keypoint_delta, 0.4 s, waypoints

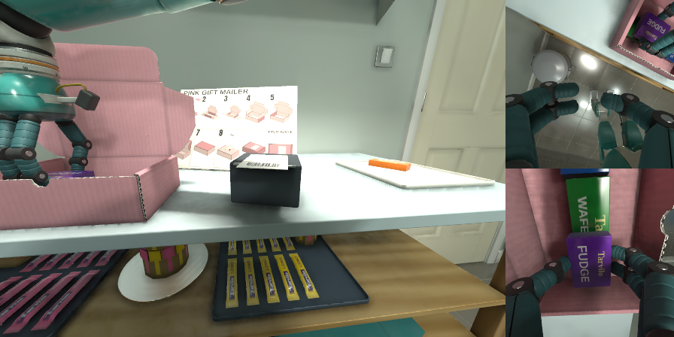R -321 78 271, 0 100 0, 11 0 -99, 45, tips 0 -30 145, 12 31 147, -12 31 147. L -414 -55 95, 2 98 17, 88 -10 47, 24, tips 0 21 130, 12 -20 131, -12 -20 131. Base. Head -28 14. Camera 934, 0 24 97, 100 0 0

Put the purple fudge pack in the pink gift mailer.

R500504500501499485498499515t500516496i500486497m500487498 L500500500t500499499i500500500m500500500 B500500500
